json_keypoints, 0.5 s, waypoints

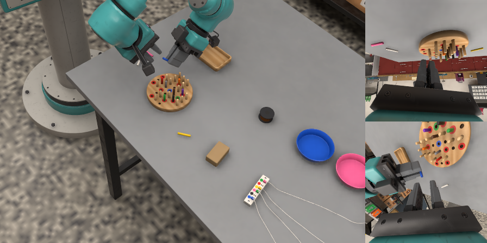R 690 -6 120, 0 58 -82, 0 -82 -58, 20. L 712 55 73, 2 -67 -74, 97 -16 17, 5. Camera 1395 -447 990, -45 36 -82, 57 82 5
{"right": {"points": [690.3, -75.0, 218.3, 690.1, 10.3, 131.7, 690.0, -22.3, 108.7]}, "left": {"points": [709.8, 135.0, 162.7, 724.1, 52.9, 75.5, 699.9, 56.9, 71.3]}}

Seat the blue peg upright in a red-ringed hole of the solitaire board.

{"right": {"points": [690.2, -75.2, 218.5, 690.0, 10.2, 131.8, 689.9, -22.4, 108.9]}, "left": {"points": [678.9, 134.2, 147.5, 689.9, 40.6, 72.5, 669.9, 40.6, 72.2]}}
